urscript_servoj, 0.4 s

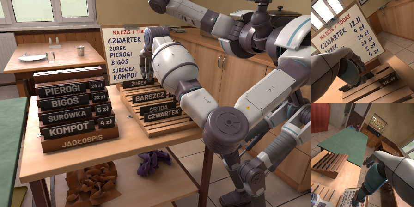R joints 148 44 -63 94 80 -107 46, 723 -221 511, 0 0 -100, 100 0 0, 119, tips 21 -14 152, 30 130 154, 6 130 155. L joints 99 19 -57 113 75 -75 -2, 603 -185 112, 1 -15 -99, -11 98 -15, 15, tips 22 -40 153, 34 -76 154, 9 -76 155. Torso joints 300. Base. Camera 889 829 454, -28 -86 -42, -95 30 1
servoj([2.5784, 0.7717, -1.1014, 1.6429, 1.4041, -1.8696, 0.8032]) # right
rq_move(0) # right
set_thumb([0.021, -0.014, 0.152]) # right
set_index([0.030, 0.130, 0.154]) # right
set_middle([0.006, 0.130, 0.155]) # right
servoj([1.7284, 0.3350, -0.9879, 1.9649, 1.3148, -1.3058, -0.0286]) # left
rq_move(222) # left
set_thumb([0.022, -0.040, 0.153]) # left
set_index([0.034, -0.076, 0.154]) # left
set_middle([0.009, -0.076, 0.155]) # left
set_torso([0.300])
set_base([0.000, 0.000, 0.0000])

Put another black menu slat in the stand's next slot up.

servoj([1.7169, 0.3376, -0.9934, 1.9659, 1.3054, -1.2986, -0.0342]) # left
rq_move(244) # left
set_thumb([0.022, -0.046, 0.153]) # left
set_index([0.034, -0.071, 0.154]) # left
set_middle([0.009, -0.070, 0.155]) # left
set_base([0.000, 0.000, -0.0001])
